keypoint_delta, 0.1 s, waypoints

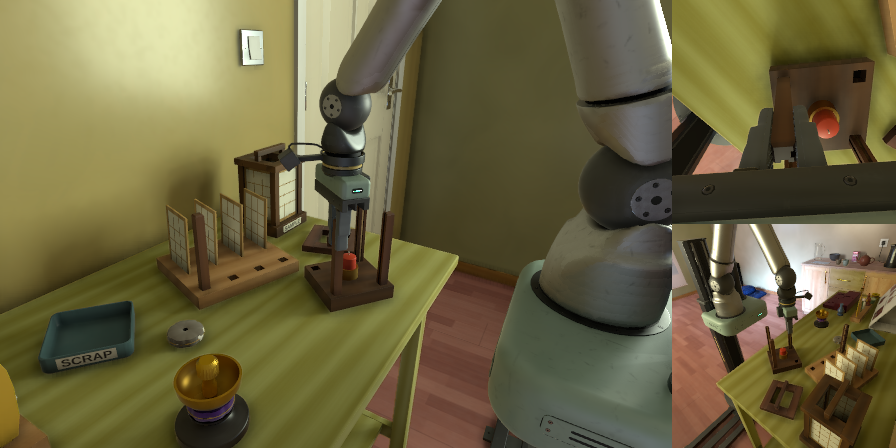R 16 310 643, -1 100 0, -42 0 91, 15. Base. Camera 442, 2 40 92, 100 -4 0

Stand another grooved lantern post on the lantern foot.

R501503499511500477490500523 B500499500
